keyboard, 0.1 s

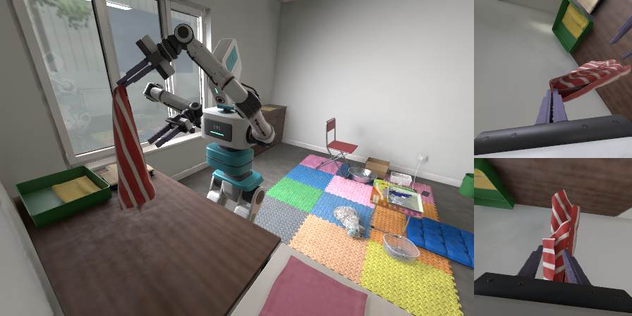R -345 302 805, -58 42 -70, 77 0 -64, 51. L -377 59 698, -79 57 -24, 54 82 17, 3. Base. Camera 1478, 1 41 91, 100 -3 0

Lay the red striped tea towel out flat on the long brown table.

R> a5 f4 s5 x8
